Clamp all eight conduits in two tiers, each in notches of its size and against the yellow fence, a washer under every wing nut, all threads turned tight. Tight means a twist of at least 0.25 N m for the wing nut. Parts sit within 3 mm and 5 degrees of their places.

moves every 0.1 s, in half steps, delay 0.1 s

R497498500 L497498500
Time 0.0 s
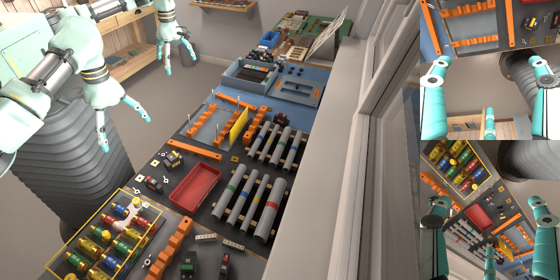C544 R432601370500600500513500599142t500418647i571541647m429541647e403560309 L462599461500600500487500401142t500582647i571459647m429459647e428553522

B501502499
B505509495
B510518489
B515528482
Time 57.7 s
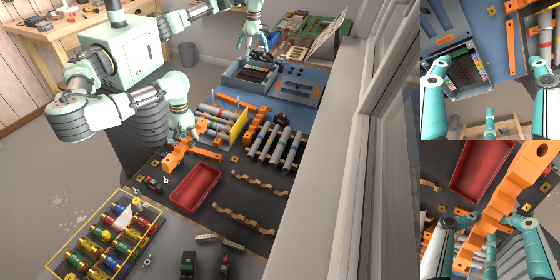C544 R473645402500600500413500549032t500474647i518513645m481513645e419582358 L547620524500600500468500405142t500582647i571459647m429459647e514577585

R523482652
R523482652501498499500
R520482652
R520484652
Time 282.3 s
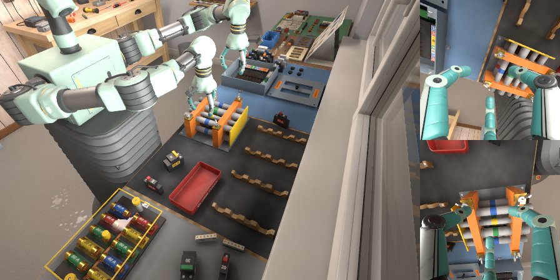C544 R490635436500600500458500591076t500454647i540523647m460523646e445579378 L526620487500600500536500407076t500546646i540477647m460477647e484585538

R434476370 L461516429500460500500e521508470
R434480367 L443526398500448500500
R431482367500502503500 L434532381500442500500
R433482368 L428534375500438500500
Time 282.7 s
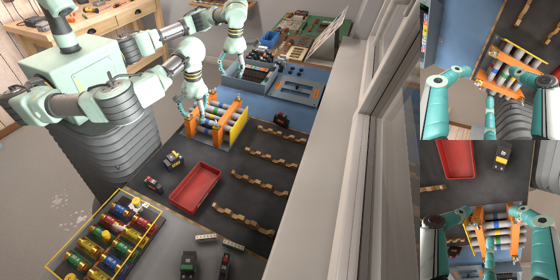C544 R481632417501600500459500591076t500454647i540523647m460523646e439576356 L521622476500600500553500415076t500546646i540477647m460477647e488587533

R433482368499502501500 L427534374500434500500
R433480368 L427534371500432500500e545536407
R431482367500502500500 L427534371500432500500e543534395
R431482367 L427534371499432499500e539532390
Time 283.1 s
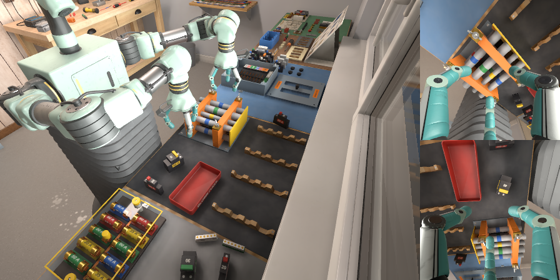C544 R471629396500600500460500592076t500454647i540523647m460523646e427575338 L510628457500600500578500438076t500546646i540477647m460477647e495592519

R431482367 L427536374500432500500e535532386
R433480368499502501500 L434538387497438500500e526526395
R433480368 L443542403499448501500
R433482368499502501500 L461534434499464501500
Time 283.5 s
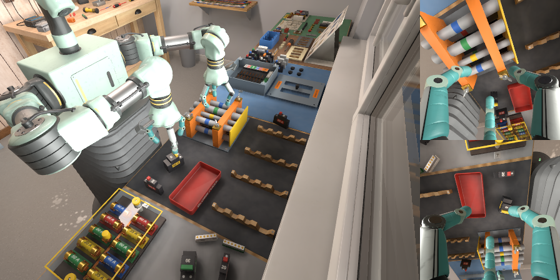C544 R461627376500600500461500592076t500454647i540523647m460523646e412573322 L500634438500600500595500468076t500546646i540477647m460477647e499596503

R433482368500502500500 L475520462500478500500
R433482368
R433482368500502500500
R434480370
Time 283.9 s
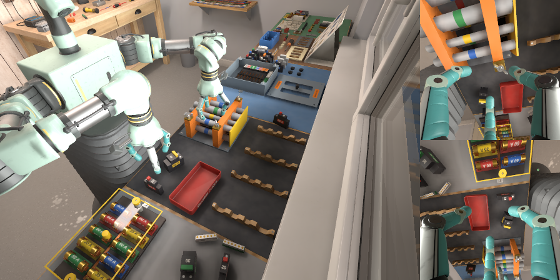C544 R452624355500600501462499592076t500454647i540523647m460523646e394572311 L496638431500600500598500480076t500546646i540477647m460477647e500598498

R434482370499502501500
R434480370 L500498500
R434482370499502501500
R434480370
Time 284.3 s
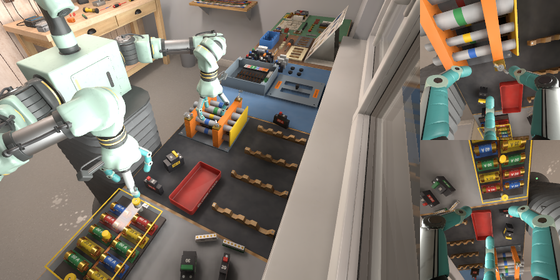C544 R442622335500600501462499593076t500454647i540523647m460523646e376572305 L496638431500600500598500480076t500546646i540477647m460477647e500598498

R437482375499502499500
R452486409499502499500
hold
R488496480
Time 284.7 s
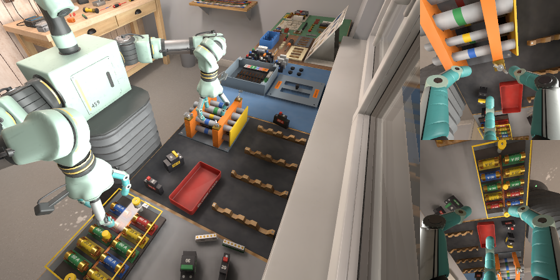C544 R433620317500600501463499593076t500454647i540523647m460523646e364572303 L496638431500600500598500480076t500546646i540477647m460477647e500598498

hold
hold
hold
hold
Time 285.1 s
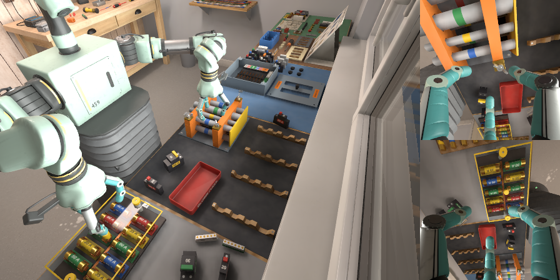C544 R432619315500600500464500593076t500454647i540523647m460523646e364572303 L496638431500600500598500480076t500546646i540477647m460477647e500598498

hold
R499496504 L497498503
R502496507 L499498504
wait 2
R500498503
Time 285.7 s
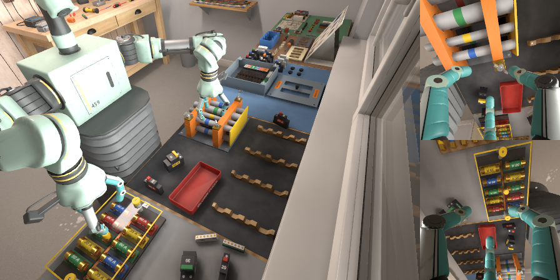C544 R433619316500600500464500593076t500454647i540523647m460523646e364572303 L496638431500600500598500480076t500546646i540477647m460477647e500598498

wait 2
L499506501
L497514503
L497520503
L497522503
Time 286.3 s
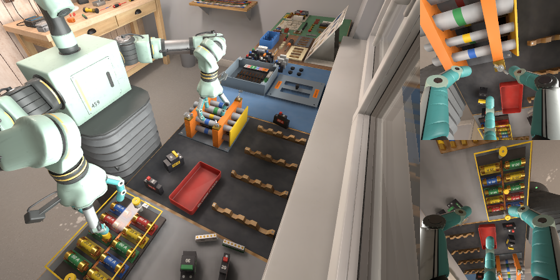C544 R433619316500600500464500593076t500454647i540523647m460523646e364572303 L496639431500600500598500480076t500546646i540477647m460477647e500599499

L497524503
L497526503
L499530501
L499534501
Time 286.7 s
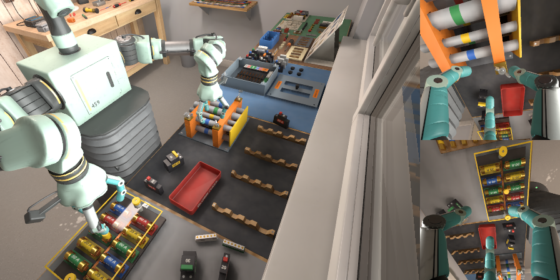C544 R433619316500600500464500593076t500454647i540523647m460523646e364572303 L496643431500600500598500480076t500546646i540477647m460477647e500602499

L499538501
L499536501
L497526492
L494514477
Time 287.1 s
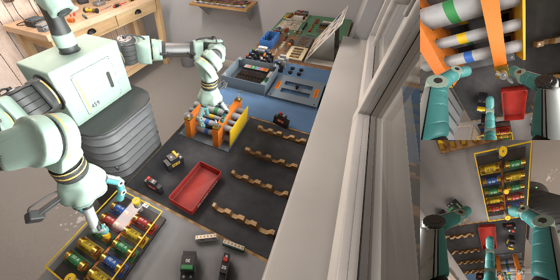C544 R433619316500600500464500593076t500454647i540523647m460523646e364572303 L496649431500600500598500480076t500546646i540477647m460477647e500606499

L480504464
L461500460
L444500480
L436500508499498501500
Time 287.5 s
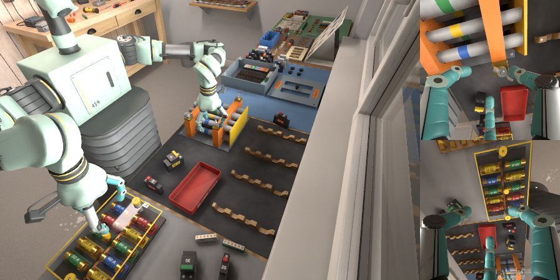C544 R433619316500600500464500593076t500454647i540523647m460523646e364572303 L493650426500600500598500480077t500548647i540477647m460477647e500607494

L450498541499496501500t500497500
L474498561
L512498562500496500500t500494500
L545500552501492501500
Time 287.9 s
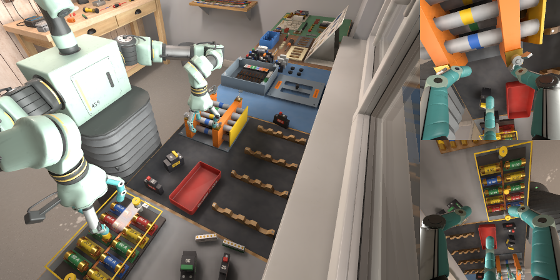C544 R433620315500600500464500593076t500454647i540523647m460523646e364572303 L486650430500600500598500481077t500547647i540477647m460477647e499608499

L561500514
L562500479500492500500
L536500448t500504500
L504498435t500506501
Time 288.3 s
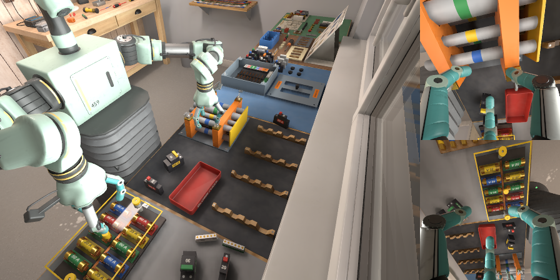C544 R433619316500600500464500593076t500454647i540523647m460523646e364572303 L494651433499600500599501484073t500541646i540477647m460477647e499607500

L466498445499496499500
L440496470t500504500
L436496508500496500500
L448498542500496500500e495518526
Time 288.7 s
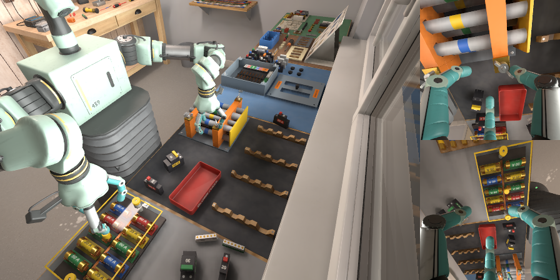C544 R433620316500600500464500593076t500454647i540523647m460523646e364572303 L491651425500600500599500487079t500550647i540477647m460477647e500608493

L481498560t500495500
L515498565501494501500t500494500
L548500549t500495500
L564500517500492500500
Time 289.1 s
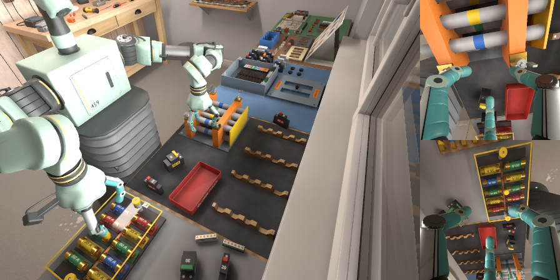C544 R432620315500600500464500593076t500454647i540523647m460523646e364572303 L488651432500600500599500487076t500545647i540477647m460477647e499609500

L556500474t500501500
L536500446500494500500t500503500
L496498435500494500500t500505500
L464498445t500505500
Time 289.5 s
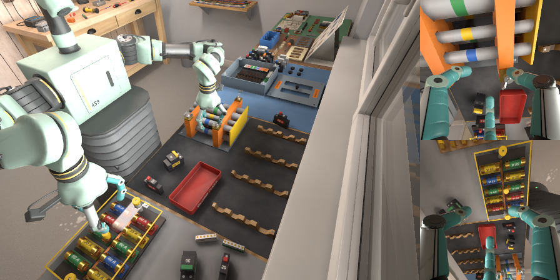C544 R433619316500600500464500593076t500454647i540523647m460523646e364572303 L495651430500600500600500491074t500543646i540477647m460477647e500608496

L439496477499496499500e502502466
L434496511
L453498543500496500500
L483498564t500495500
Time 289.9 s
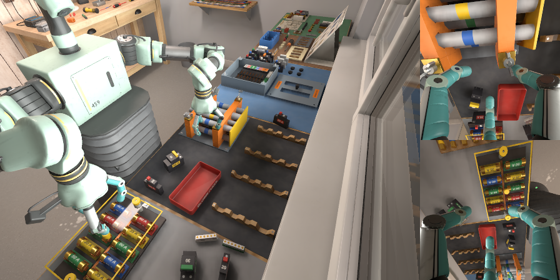C544 R433620315500600500464500593076t500454647i540523647m460523646e364572303 L488651425501600500600499493080t500552647i540477647m460477647e500608493

L521500562501494501500t500494500
L550500549t500496500
L561500509500492500500
L557500472
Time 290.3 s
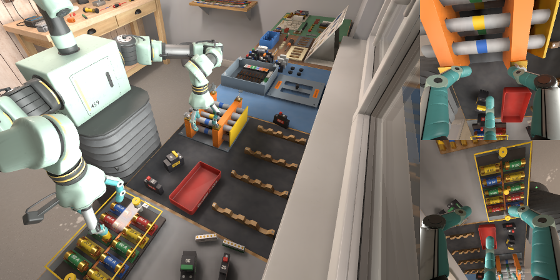C544 R432619316500600500464500593076t500454647i540523647m460523646e364572303 L490651433500600500600500494073t500542646i540477647m460477647e499608501

L529498444500494500500t500504501
L496498435500496500500t500506501
L459498450500496500500
L436498477500496500500t500503500
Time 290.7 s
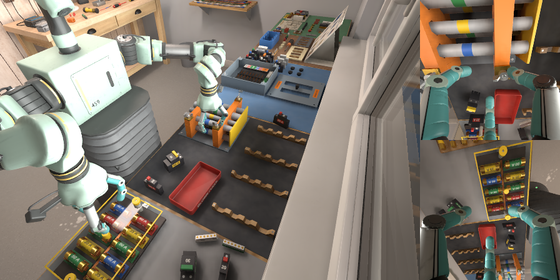C544 R433619316500600500464500593076t500454647i540523647m460523646e364572303 L495651426500600500600500498076t500547647i540477647m460477647e500607493

L437498517
L453496546500496500500
L490498562t500495500
L522498566501494501500t500494500
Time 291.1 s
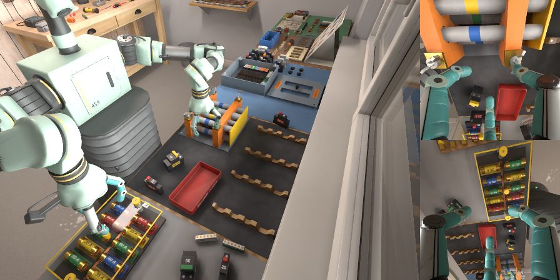C544 R433620315500600500464500593076t500454647i540523647m460523646e364572303 L487651426501600499600499498079t500550647i540477647m460477647e500608494

L550498540499492501500
L560498507
L552500478500494500500t500503500
L535498467500494500500t500504500
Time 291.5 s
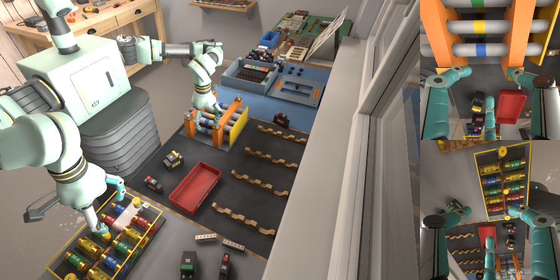C544 R433619316500600500464500593076t500454647i540523647m460523646e364572303 L493651432500600500600500502073t500542647i540477647m460477647e499607500

L519490474t500505500
L510478490t500505500
L504464501
L502456507t500503500
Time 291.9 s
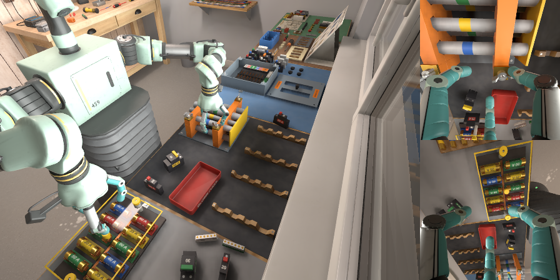C544 R433619316500600500464500593076t500454647i540523647m460523646e364572303 L497650428500600500600500504077t500547647i540477647m460477647e500606497

L499464507t500501500
L499478507t500499500
Lt500498500
hold
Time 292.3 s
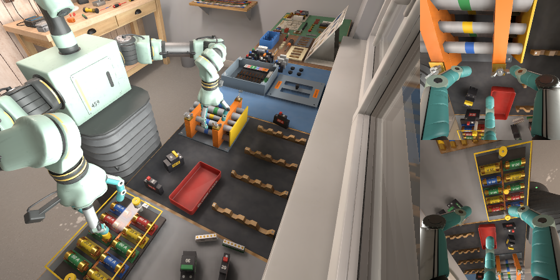C544 R433619316500600500464500593076t500454647i540523647m460523646e364572303 L497645429500600500600500504077t500548647i540477647m460477647e500603497

hold
hold
L503498503t500493495i493504492m507504492
L509498506t500489491i489506488m510506488
L513500507t500488488i489506487m511507487
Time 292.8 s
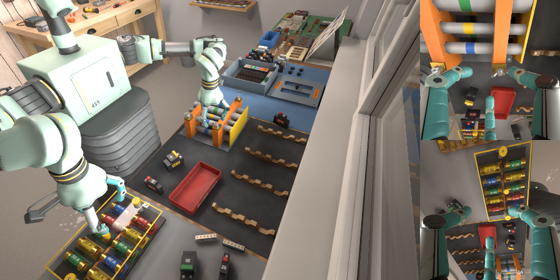C544 R433619316500600500464500593076t500454647i540523647m460523646e364572303 L497645429500600500600500504062t500540642i533481641m467481641e500602497

L514502508t500488490i490506492m510506492
L516506507i491506496m510506496
L514508505t500495498i492505499m508505499
L511510505t500497500m505503500
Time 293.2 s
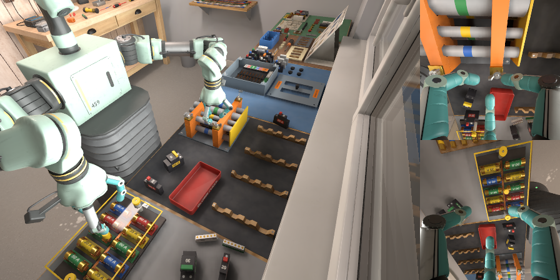C544 R433619316500600500464500593076t500454647i540523647m460523646e364572303 L500646430500600500600500504036t500528633i522488633m478488633e500603499

L507510504t500497500
L504512504t500494500
L501512501t500500499i497502499m503502499
L500510503t500498497i492504495m508504495
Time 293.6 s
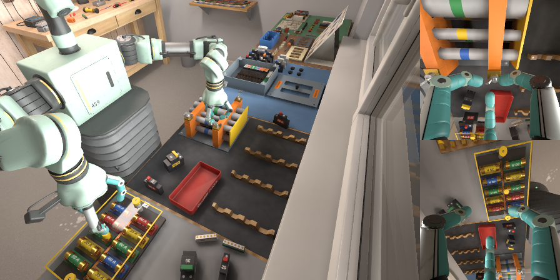C544 R433619316500600500464500593076t500454647i540523647m460523646e364572303 L501648430500600500600500504029t500524633i519489633m481489633e500604499

Lt500499499i498501499m502501499
Lt500494498i495503497m505503497
Lt500498502i505498503m496498503
Lm496498502
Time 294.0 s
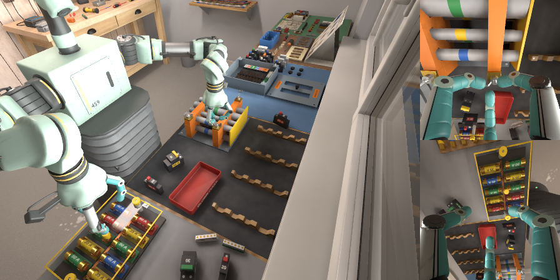C544 R433619316500600500464500593076t500454647i540523647m460523646e364572303 L501649430500600500600500504020t500521631i514492630m486492630e500604499

hold
L499500501
L499510501
L499522501500502500500
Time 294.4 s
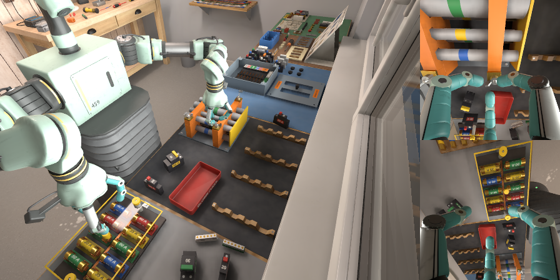C544 R433619316500600500464500593076t500454647i540523647m460523646e364572303 L501649430500600500600500504027t500522633i519490633m481489632e500605499

L499528501500510500500
L500528503500522500500
L503520503499548499500
L506510506499576499500
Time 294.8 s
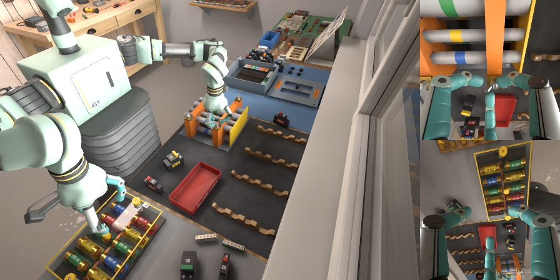C544 R433619316500600500464500593076t500454647i540523647m460523646e364572303 L501654430500600500600500494027t500522633i519490633m481489632e499607500

L507502504500596500500
L510498504500606500500e501478504
L510498501500610500500e503476497
L508498500500612500500e503478494
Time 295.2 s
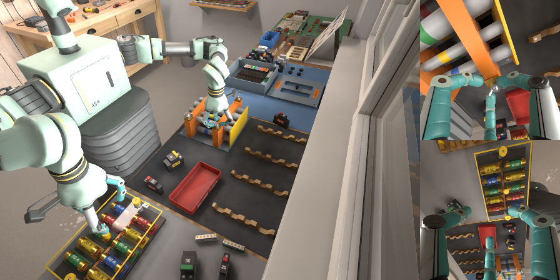C544 R433619316500600500464500593076t500454647i540523647m460523646e364572303 L503654431500600500584500445028t500522633i519490633m480490633e500603501

L508498497499612499500m502499500
L507498496500612500500
L507498496499612499500m503499500
L506498494500614500500t500501500m504499499
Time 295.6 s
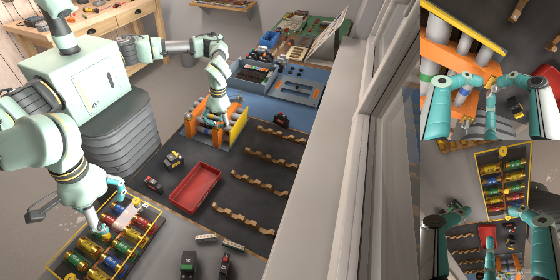C544 R433619316500600500464500593076t500454647i540523647m460523646e364572304 L504654430500600500540500408029t500521633i519490633m478489633e500599500

L503498494500614500500
L501498493500608500500m506499499
L499498496500582500500m507498498
Lm509498498
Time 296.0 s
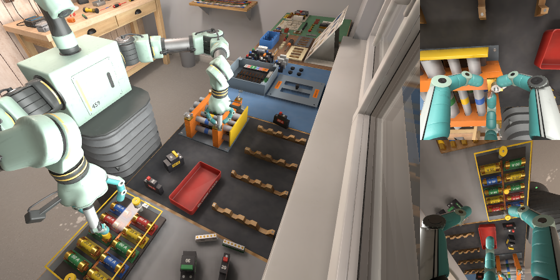C544 R433619316500600500464500593076t500454647i540523647m460523646e364572304 L506654429500600500485500401030t500521633i519490633m476490634e500595499

L494498500m510498497
Lm511498497
Lm512498497
L497498503500500500500t500502500m513498496
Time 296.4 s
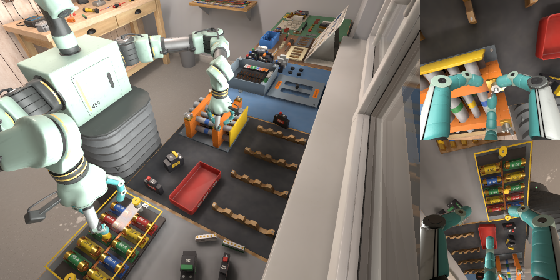C544 R433619316500600500464500593076t500454647i540523647m460523646e364572304 L506654429500600500477500403030t500521633i519490633m476490634e500595499

Lm514498496
hold
Lm515498495
Lm516497495
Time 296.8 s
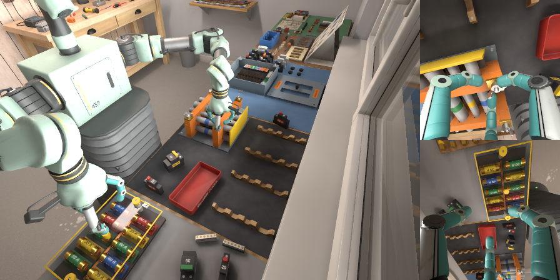C544 R433619316500600500464500593076t500454647i540523647m460523646e364572304 L506654429499600501478501402030t500522632i519490633m476491634e500595499

L497496503499494499500m516497494
L496496504499460499500m517497494
L494496509499426499500t500504500i502498500m515495494
L496490510500404500500t500505500m514495494
L497482509500406500500t500505500
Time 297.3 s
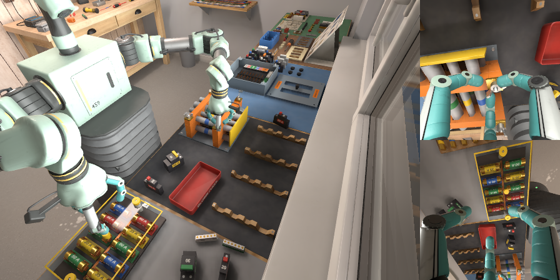C544 R433619316500600500464500593076t500454647i540523647m460523646e364572304 L505654429500600500500500400029t500523632i520489633m482488633e500596500

L500468508500426500500
L500452506499452499500t500499501m506499496
L502420507500474500500t500498500m503500497
L503392511500488500500t500502500i504498500m492500501
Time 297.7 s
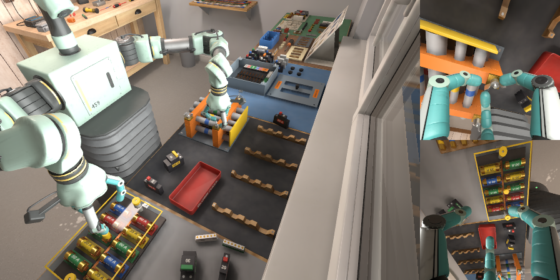C544 R433619316500600500464500593076t500454647i540523647m460523646e364572304 L505650430500600500538500407030t500526633i521488633m490484628e500595500

L513378529t500508503i511494506m480496511
L525380552t500514510i518490513m473492518
L538392576t500522513i519489511m474492514
L547404592t500526510i524486508m474490508
